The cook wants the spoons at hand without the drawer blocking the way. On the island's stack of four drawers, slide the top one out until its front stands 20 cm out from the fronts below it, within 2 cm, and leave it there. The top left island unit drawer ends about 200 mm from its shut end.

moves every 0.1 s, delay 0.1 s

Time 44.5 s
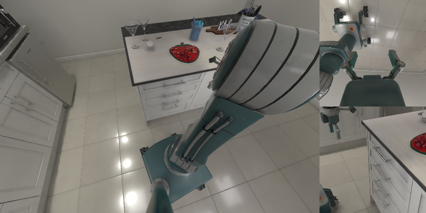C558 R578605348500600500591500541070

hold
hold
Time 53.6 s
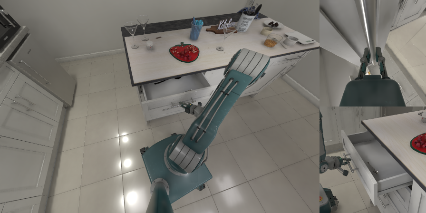C558 R544664358438539568512591459011

hold
hold
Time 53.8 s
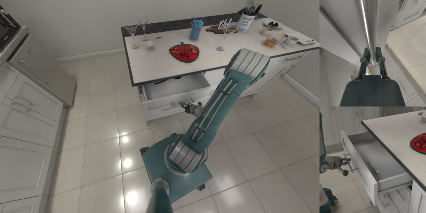C558 R544664358438539568512591459012

R500499499
hold
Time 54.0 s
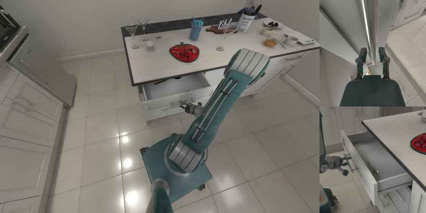C558 R544664358438539568512591459041

hold
hold
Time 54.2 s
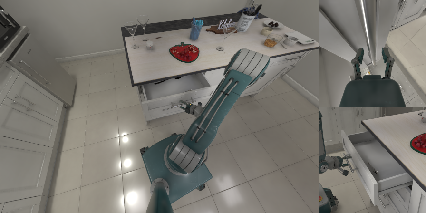C558 R544664358438539568512591459042

R504495493
R511489485500500501528
